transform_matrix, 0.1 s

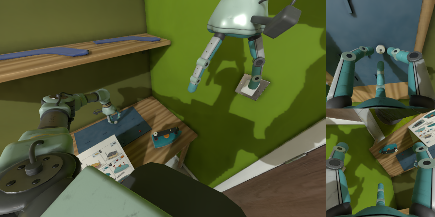R 383 25 586, 0 0 -100, 0 100 0, 142, tips 0 -82 147, 71 41 147, -71 41 147. L 441 624 57, 0 0 -100, 12 99 0, 35, tips 0 25 146, 22 -13 147, -22 -12 147. Base. Camera 100 38 719, 65 30 -70, 42 -91 0
right matrix: -1.000 0.002 -0.002 0.383 0.002 1.000 0.000 0.025 0.002 0.000 -1.000 0.586; gripper: 0.142; thumb: 0.000 -0.082 0.147; index: 0.071 0.041 0.147; middle: -0.071 0.041 0.147
left matrix: -0.993 0.119 0.003 0.441 0.119 0.993 -0.003 0.624 -0.003 -0.002 -1.000 0.057; gripper: 0.035; thumb: 0.000 0.025 0.146; index: 0.022 -0.013 0.147; middle: -0.022 -0.012 0.147
base: 0.000 0.000 0.000

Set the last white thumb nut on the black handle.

right matrix: -1.000 0.002 -0.001 0.383 0.002 1.000 -0.001 0.025 0.001 -0.001 -1.000 0.587
left matrix: -0.993 0.120 0.003 0.441 0.120 0.993 -0.002 0.625 -0.003 -0.002 -1.000 0.055; gripper: 0.034; index: 0.021 -0.013 0.147
